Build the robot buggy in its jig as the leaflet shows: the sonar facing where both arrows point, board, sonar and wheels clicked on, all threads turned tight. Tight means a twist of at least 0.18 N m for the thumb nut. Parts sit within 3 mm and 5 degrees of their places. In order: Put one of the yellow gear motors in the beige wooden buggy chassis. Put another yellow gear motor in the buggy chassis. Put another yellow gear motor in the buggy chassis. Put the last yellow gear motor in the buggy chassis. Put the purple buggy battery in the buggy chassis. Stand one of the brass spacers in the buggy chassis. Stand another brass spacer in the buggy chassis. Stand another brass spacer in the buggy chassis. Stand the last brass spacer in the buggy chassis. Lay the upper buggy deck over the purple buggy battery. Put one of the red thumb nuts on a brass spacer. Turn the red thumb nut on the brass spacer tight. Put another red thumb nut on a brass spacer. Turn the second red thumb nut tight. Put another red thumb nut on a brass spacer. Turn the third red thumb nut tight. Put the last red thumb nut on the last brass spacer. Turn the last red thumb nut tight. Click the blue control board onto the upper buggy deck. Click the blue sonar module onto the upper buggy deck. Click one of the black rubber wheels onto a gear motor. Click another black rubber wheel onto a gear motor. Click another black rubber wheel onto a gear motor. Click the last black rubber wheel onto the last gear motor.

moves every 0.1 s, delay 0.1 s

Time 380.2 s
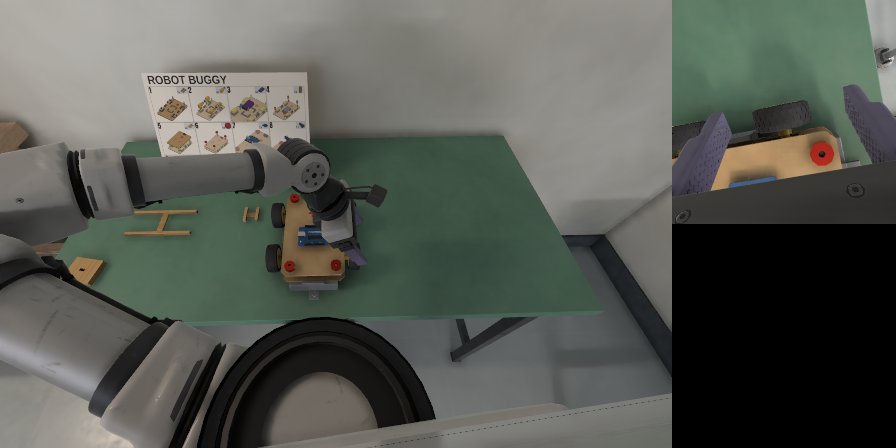C554 R512622329543590502503501400086e417543277 E493554

R500484493
R500493498
hold
hold
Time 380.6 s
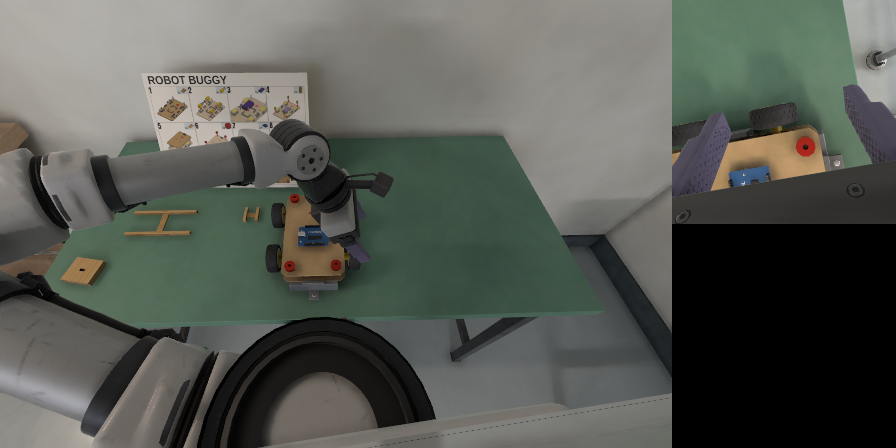C554 R512614325543590502503500400086e415545273 E493554

hold
hold
hold
hold
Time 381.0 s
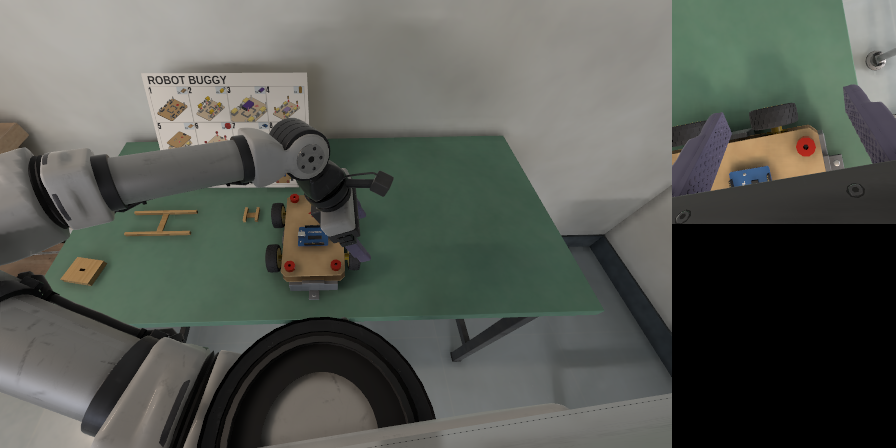C554 R512614325543590501503500400086e415545273 E493554

hold
hold
hold
hold
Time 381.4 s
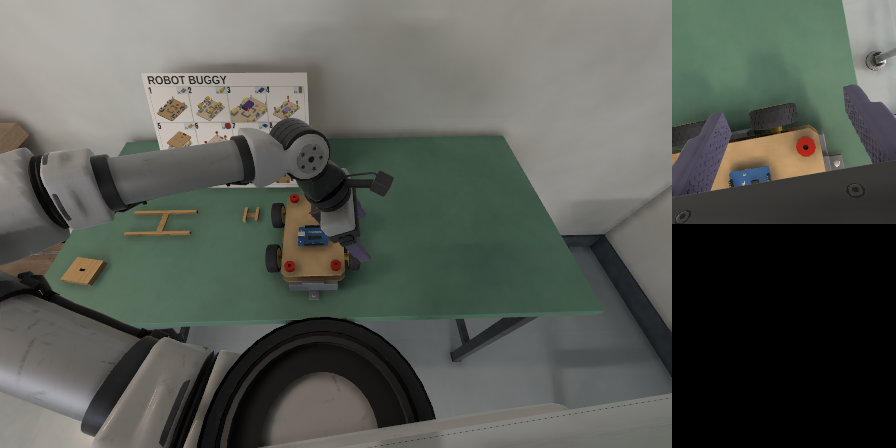C554 R512614325543590501503500400086e415545273 E493554

done
